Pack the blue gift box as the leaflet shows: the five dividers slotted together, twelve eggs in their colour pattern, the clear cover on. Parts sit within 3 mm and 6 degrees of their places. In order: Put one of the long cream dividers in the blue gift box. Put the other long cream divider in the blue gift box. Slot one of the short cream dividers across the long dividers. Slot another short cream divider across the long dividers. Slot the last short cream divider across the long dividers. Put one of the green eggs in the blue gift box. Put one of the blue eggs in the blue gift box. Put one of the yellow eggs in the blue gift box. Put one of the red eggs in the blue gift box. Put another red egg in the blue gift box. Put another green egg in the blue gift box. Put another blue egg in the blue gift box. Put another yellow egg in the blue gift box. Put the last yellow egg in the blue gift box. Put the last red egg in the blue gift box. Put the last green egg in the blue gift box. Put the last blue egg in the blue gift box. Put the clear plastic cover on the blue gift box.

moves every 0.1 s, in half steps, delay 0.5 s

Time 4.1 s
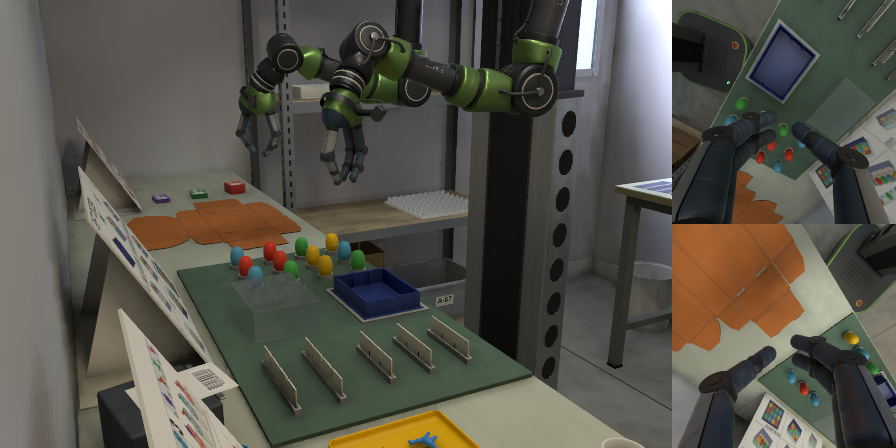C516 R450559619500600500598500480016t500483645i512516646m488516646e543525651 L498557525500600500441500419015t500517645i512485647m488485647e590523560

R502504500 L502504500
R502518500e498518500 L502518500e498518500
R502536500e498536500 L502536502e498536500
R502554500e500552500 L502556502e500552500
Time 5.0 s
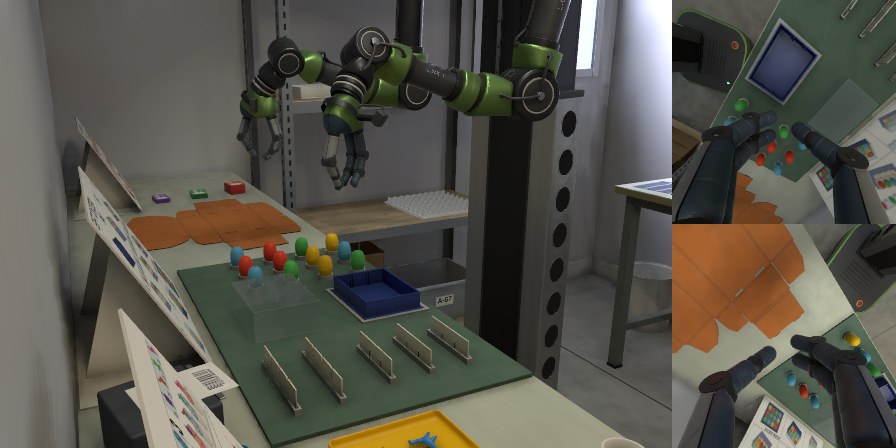C516 R450565619500600500598500480016t500483645i512516646m488516646e543530652 L499563525500600500441500419015t500517645i512485647m488485647e591527560

hold
R502508500
hold
hold
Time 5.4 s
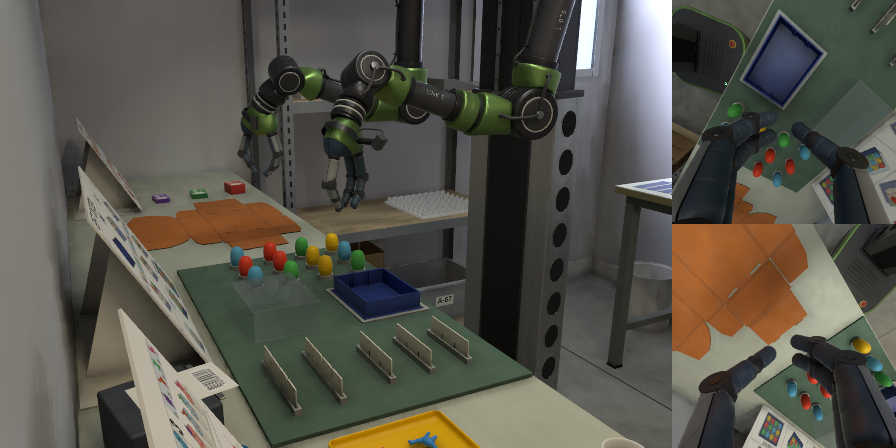C516 R450575619500600500598500480016t500483645i512516646m488516646e543539652 L499572525500600500441500419015t500517645i512485647m488485647e591536560

hold
B501504499
B503511496
B505520492
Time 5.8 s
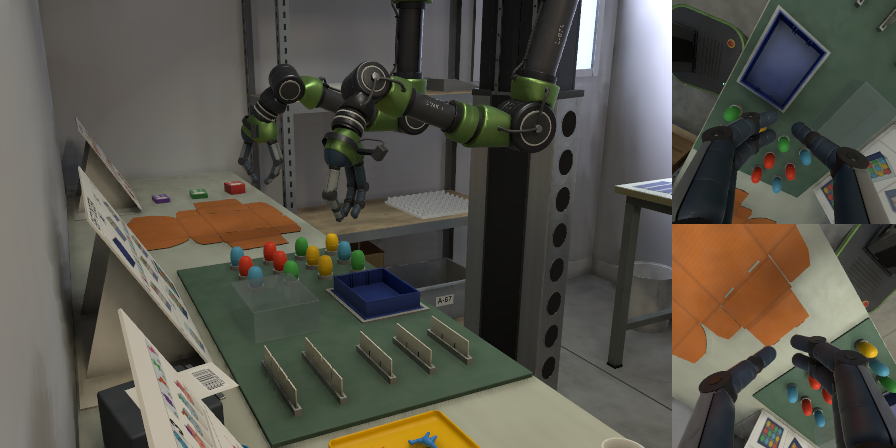C516 R450576619500600500598500480016t500483645i512516646m488516646e543543652 L499574525500600500441500419015t500517645i512485647m488485647e591540560

B507530488
B509539485
B512546482
B514552480
B515558478
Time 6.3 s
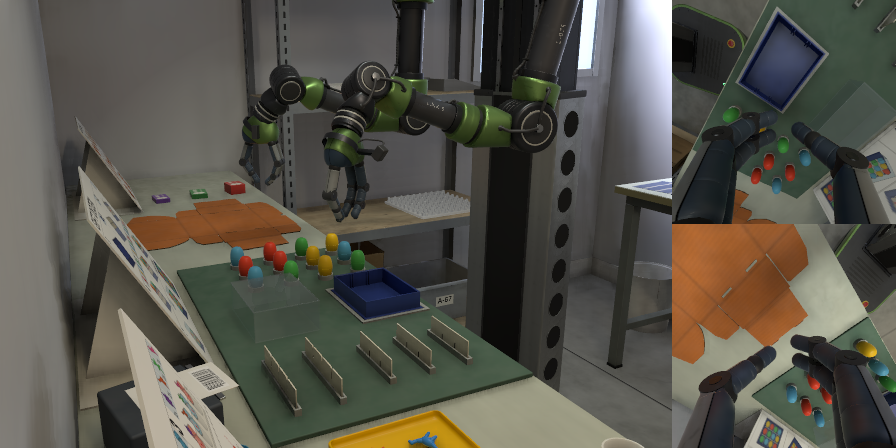C516 R452577617500600499598500479016t500483645i512516646m488516646e545543648 L499574523500600499440500420015t500517645i512485647m488485647e592540556

B516562476
B517565474
B517566474
B517566474
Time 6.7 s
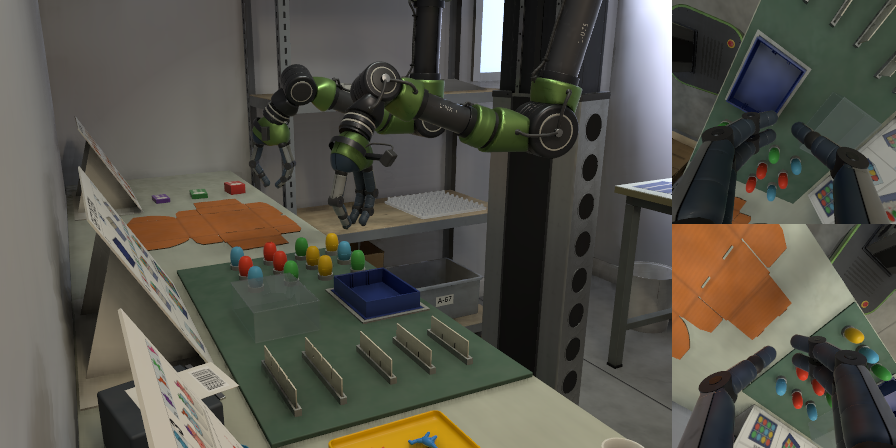C516 R460576606500600500596500474016t500483645i512516646m488516646e555543632 L503574509500600500436500423015t500517645i512485647m488485647e597540537

B517565475
B516563476
B515559477
B513554479
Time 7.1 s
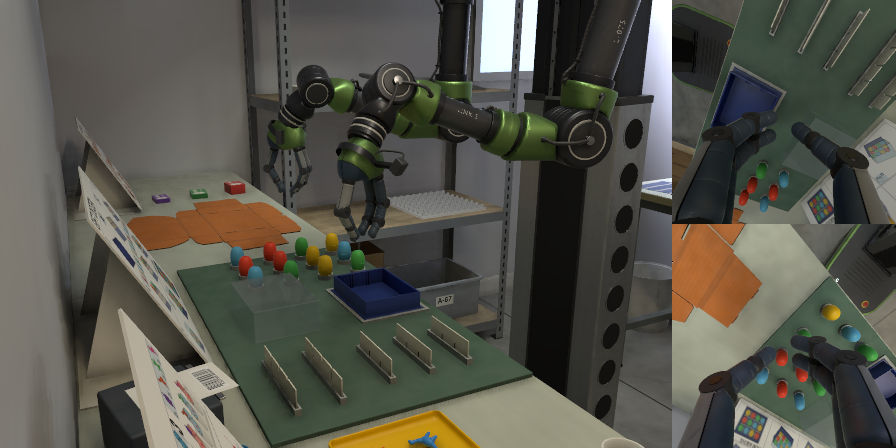C516 R471577589500600500594500466016t500483645i512516646m488516646e567543609 L506574489500600500430500429015t500517645i512485647m488485647e601540511

B512548481
B510541484
L500498506 B508532487
B506523491
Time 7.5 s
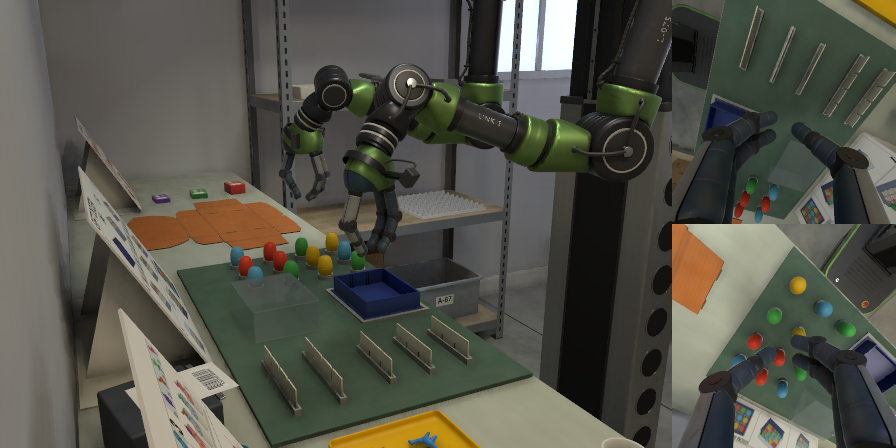C516 R480576572500600500591500459016t500483645i512516646m488516646e577543584 L508574470500600500425500434015t500517645i512485647m488485647e604540485

B504514495
hold
hold
hold
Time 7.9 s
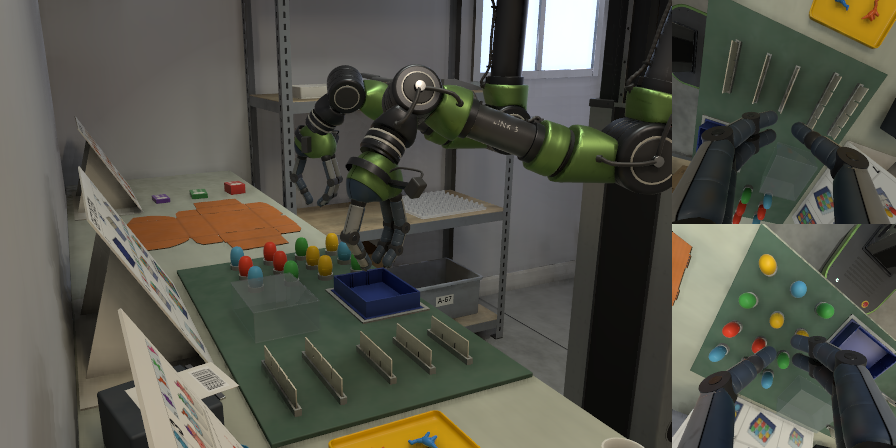C516 R486576560500600500589500455016t500483645i512516646m488516646e584543568 L508574457500600500422500438015t500517645i512485647m488485647e606540467

hold
hold
hold
L488516491500504500500
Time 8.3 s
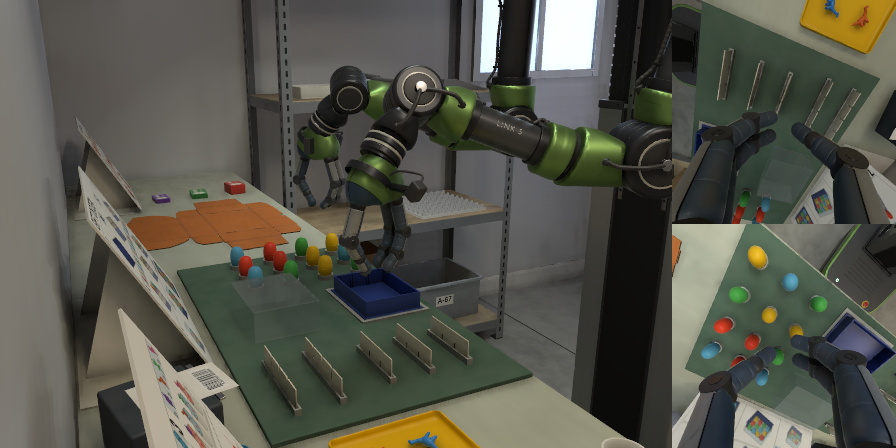C516 R486577558500600500589500454016t500483645i512516646m488516646e584543565 L508574455500600500421500438015t500517645i512485647m488485647e605540464

L471532487500510500500
L451556480500516500500
L437574473500522500500
L426592468500526500500
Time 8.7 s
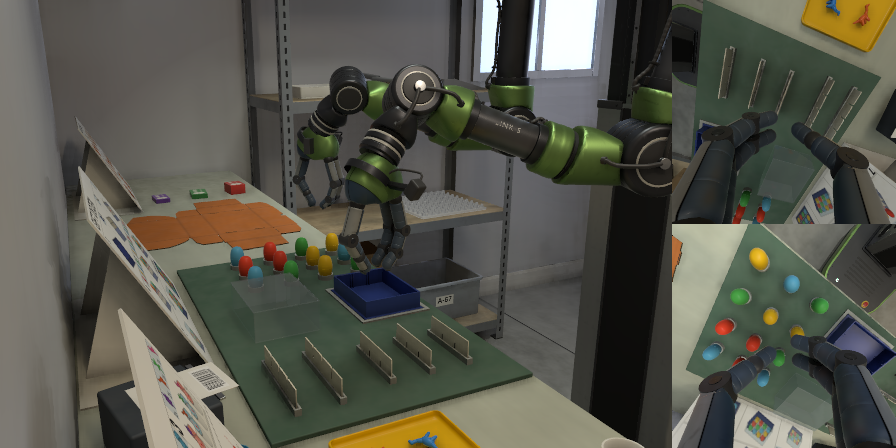C516 R486577559500600500589500454016t500483645i512516646m488516646e584543565 L508574455500600500421500438015t500517645i512485647m488485647e605540464

L424602464500528502500
L436604469500528502500
L455600478500524502500
L475586489500516502500
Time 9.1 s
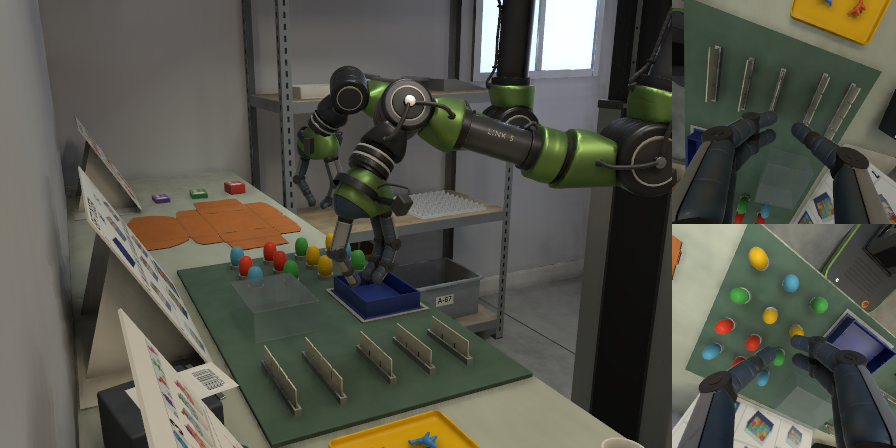C516 R486577559500600500589500454016t500483645i512516646m488516646e584543565 L500584452501600500416501446015t500517645i512484647m488484647e601539463

L490566494
L498542498
hold
hold
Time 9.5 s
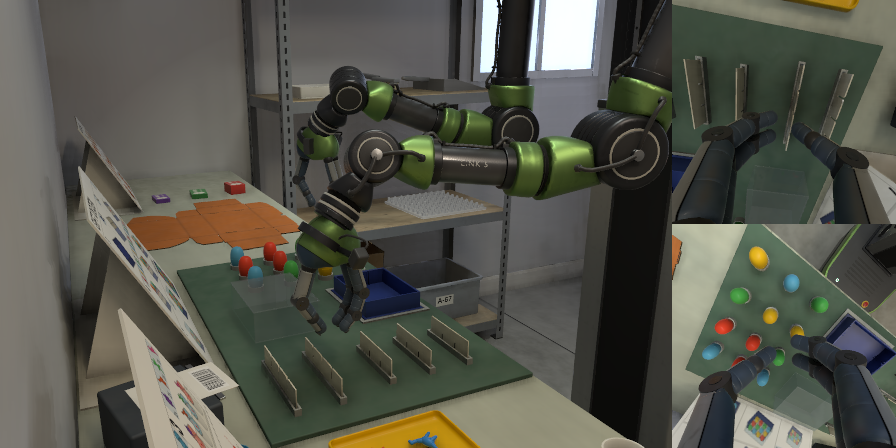C516 R486577558500600500589500454016t500483645i512516646m488516646e584543565 L490598447501600500409501457015t500517645i512484647m488484647e592536461

hold
hold
Lt500496500i500504500m500504500
Lt500495500i500505500m500505500
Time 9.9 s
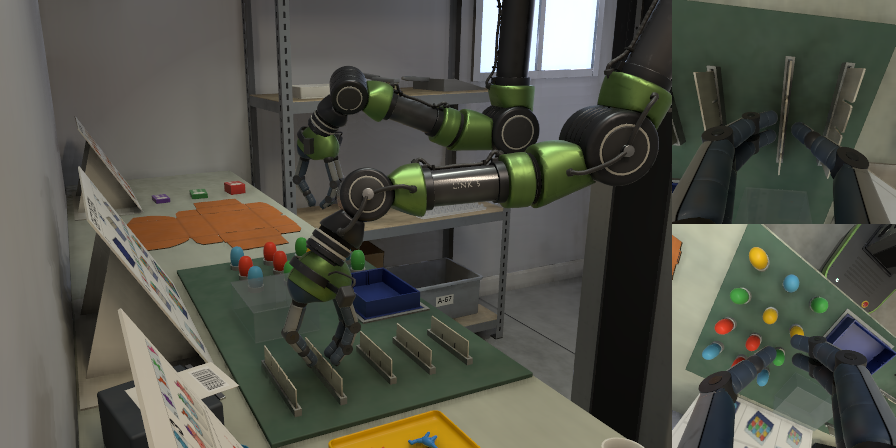C516 R486577559500600500589500454016t500483645i512516646m488516646e584543565 L488607447501600500408501461015t500517645i512484647m488484647e589535460

Lt500495500i500505500m500505500
Lt500495500i500505500m500505500
Lt500495500i500505500m500505500
Lt500495500i500505500m500505500
L502496500t500495500i500505500m500505500
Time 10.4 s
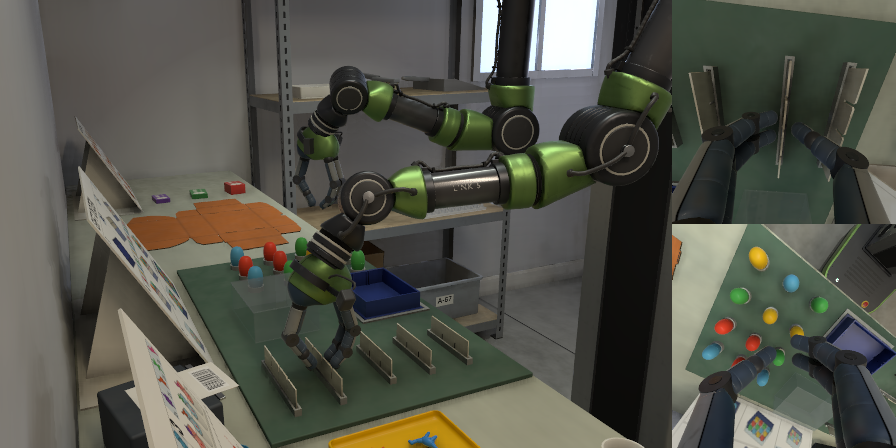C516 R486577558500600500589500454016t500483645i512516646m488516646e584543565 L488607447500600500408500461010t500514645i512487647m488487647e589535460

L502478500t500495498i500504498m500504498
L504456502t500490495i500508496m500508496
L504424508502500500500t500486492i500511494m500511494
L509406520
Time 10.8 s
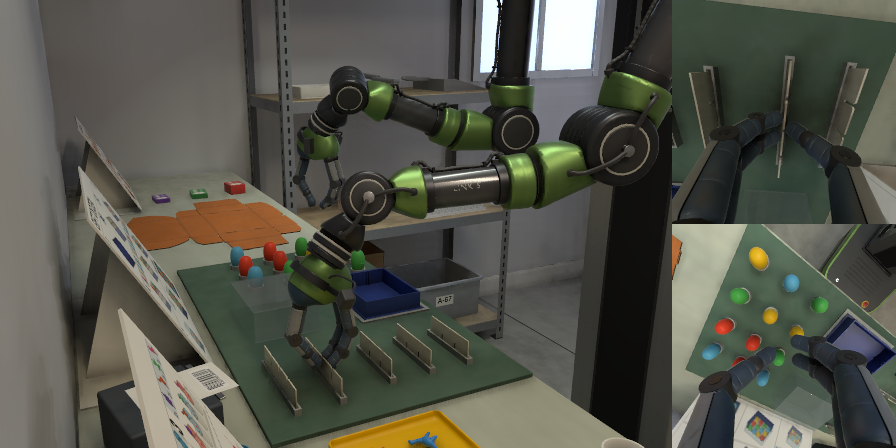C516 R486577558500600500589500454016t500483645i512516646m488516646e584543565 L488607447500600500408500461001t500509646i512491647m488491647e589535460

L517416551504500500500t500486493i500512495m500512495
L528440585504500498500
L535468612
L538484624504500498500
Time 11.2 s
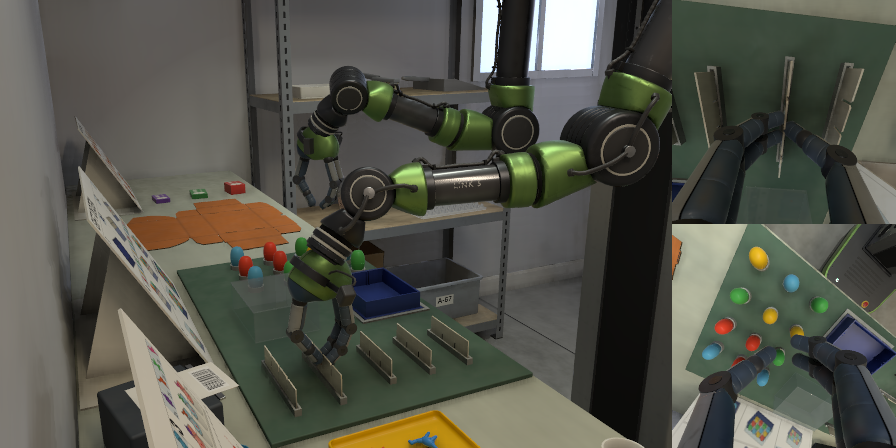C516 R486577558500600500589500454016t500483645i512516646m488516646e584543565 L489603447500600500408500461000t500507645i512493647m488493647e591536460

L540494628504500498500
L540498630504500498500
L540498630504500498500
L540500630504500498500
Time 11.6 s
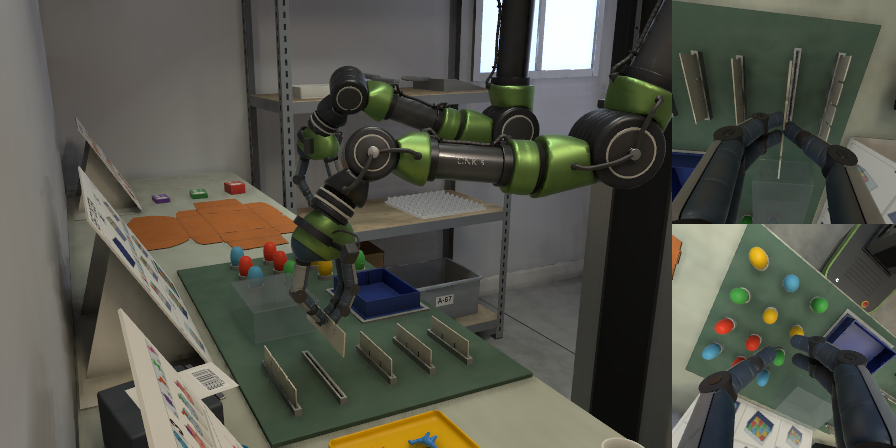C516 R486577558500600500589500454016t500483645i512516646m488516646e584543565 L492591458500600502408501461000t500507645i512493646m488493646e594537463

L540498630504500498500
L540498630504500498500
L540498628506500498500
L538500624
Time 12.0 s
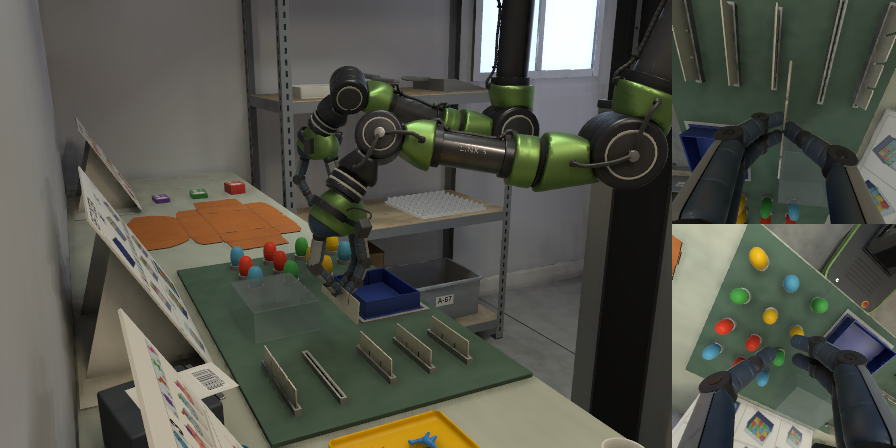C516 R486577559500600500589500454016t500483645i512516646m488516646e584543565 L497590476501600503408503461000t500507645i512493647m488493647e598538468

L535506608
L528510587
L519518555502500498500
L509522528
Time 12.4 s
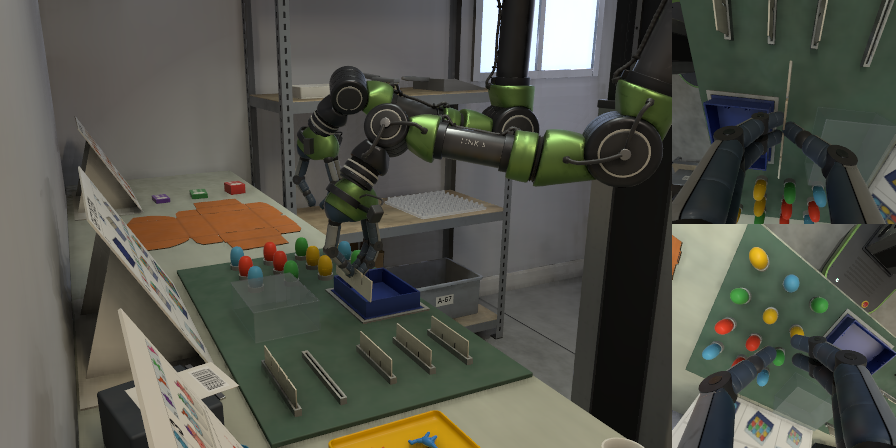C516 R486577559500600500589500454016t500483645i512516646m488516646e584543565 L503590497502600505408504461000t500507645i512493647m488493647e599538474

L504524510
L504522502502500500500
L504516500
L504512498
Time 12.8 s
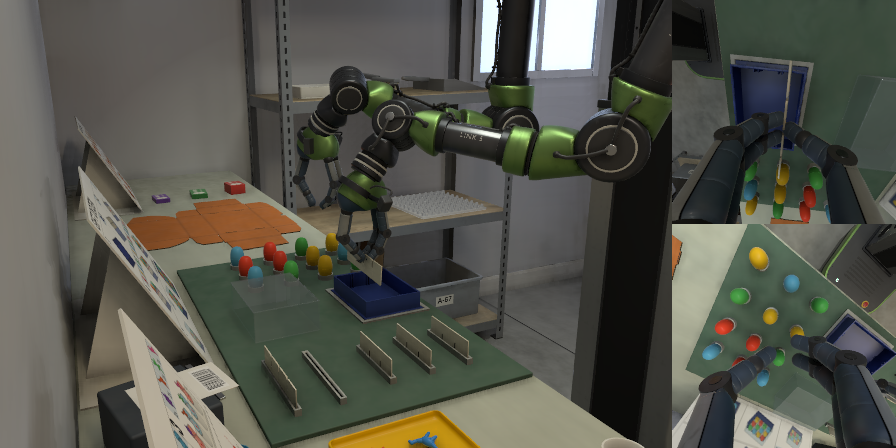C516 R486577559500600500589500454016t500483645i512516646m488516646e584543565 L508591514503600506408505461000t500507645i512493647m488493647e599537478

L502506498
hold
hold
hold
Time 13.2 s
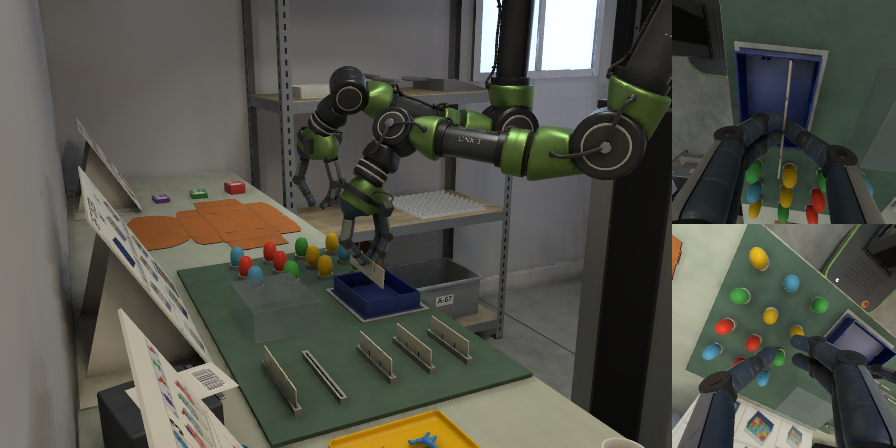C516 R486577559500600500589500454016t500483645i512516646m488516646e584543565 L508595517504600507408506461000t500507645i512493647m488493647e599537478

hold
hold
L502504498
L502508498502502498500
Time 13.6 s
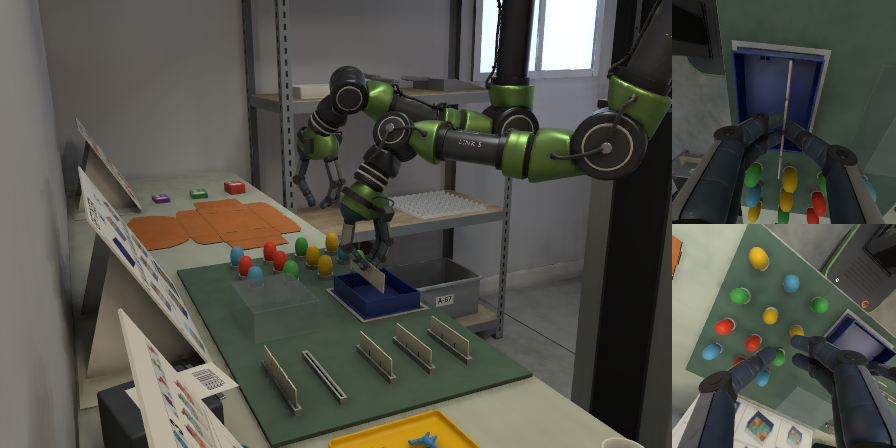C516 R486577559500600500589500454016t500483645i512516646m488516646e584543565 L508596517504600507408506461000t500507645i512493647m488493647e599537478

L502512496
L502514498
L504512496
L504508494500500498500
L504508496496500498500
L502510498494500496500
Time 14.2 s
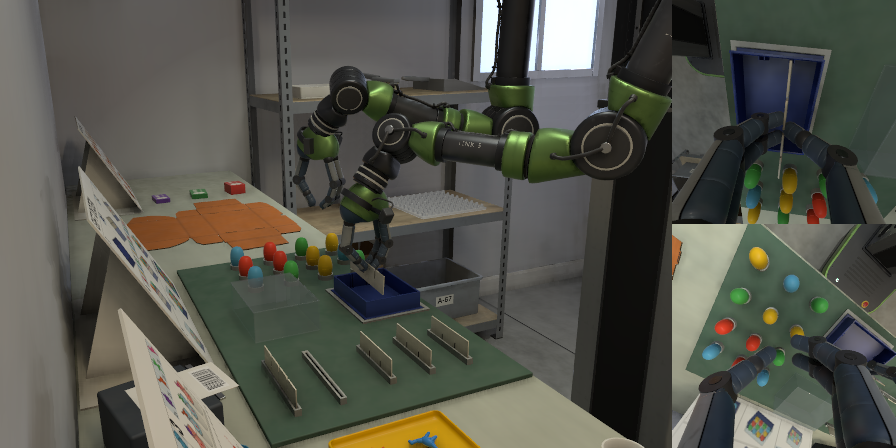C516 R486577559500600500589500454016t500483645i512516646m488516646e584543565 L508598517505600508408507461000t500507645i512493647m488493647e598537478

L502514502492500496500
L502518504492500498500
L502522502
L502524502498500500500
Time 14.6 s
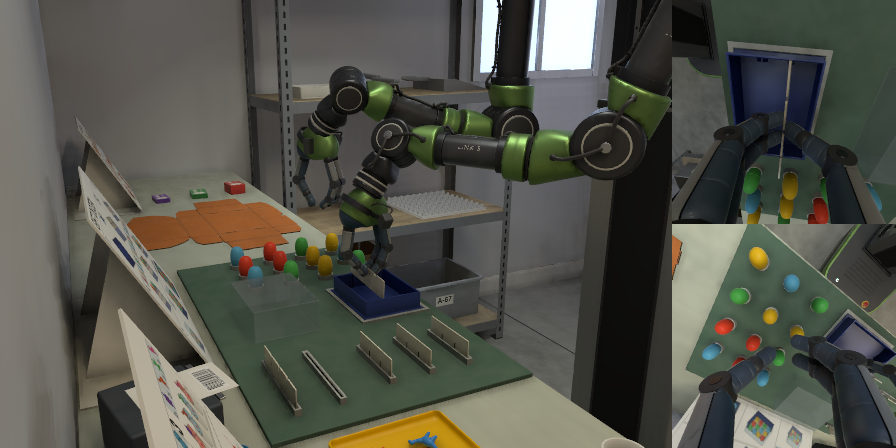C516 R486577559500600500589500454016t500483645i512516646m488516646e584543565 L509599516506600508408508462000t500507645i512493647m488493646e598537478

L502524500
L502520500
Lt500487494i500512494m500512494
L502506500
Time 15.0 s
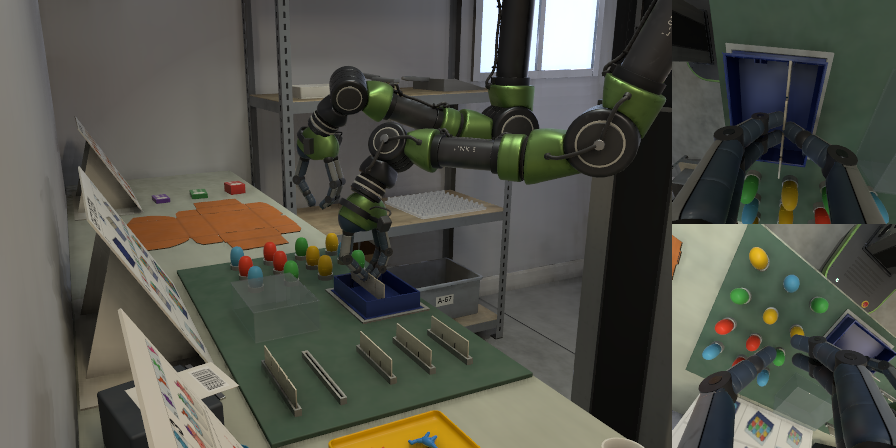C516 R486577559500600500589500454016t500483645i512516646m488516646e584543565 L508602516507600503408508461000t500507645i512493647m488493647e596536480

hold
hold
hold
Lt500490496i500509496m500509496
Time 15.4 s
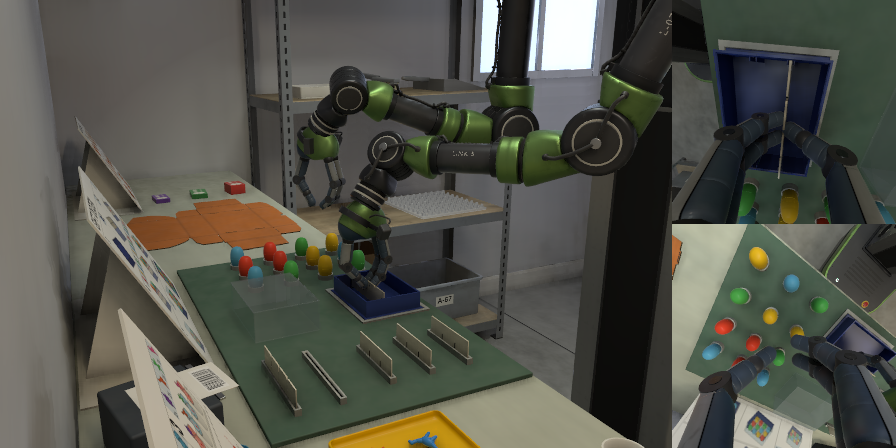C516 R486577559500600500589500454016t500483645i512516646m488516646e584543565 L508606516507600503408508461000t500507645i512493647m488493646e596536480

L502496498t500497499i500503499m500503499
Lt500501500i500499500m500499500
L502492498t500502500i500498500m500498500
L500478496t500503500i500497500m500497500
L497460488t500504500i500496500m500496500
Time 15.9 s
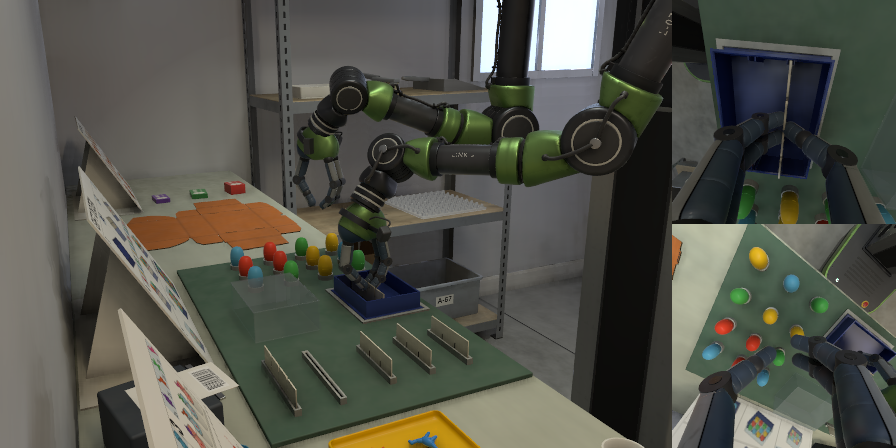C516 R486577559500600500589500454016t500483645i512516646m488516646e584543565 L508606516507600503408508461000t500507645i512494646m488494646e596536480

L486446465t500507500i500493500m500493500
L475444437498500502500
L459458406
L450474386498500504500
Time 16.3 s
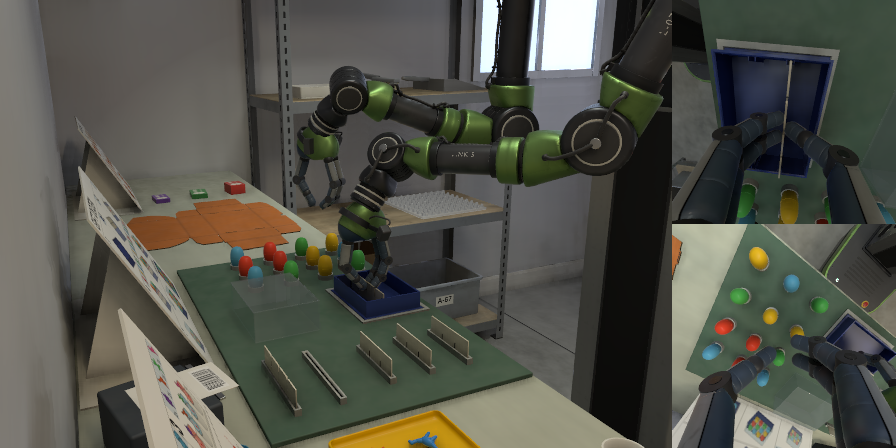C516 R486577559500600500589500454016t500483645i512516646m488516646e584543565 L508605516507600503408508461002t500510645i512491647m488491647e596536480

L444488373
L442494369498500504500
L441498367498500504500
L441498367498500504500
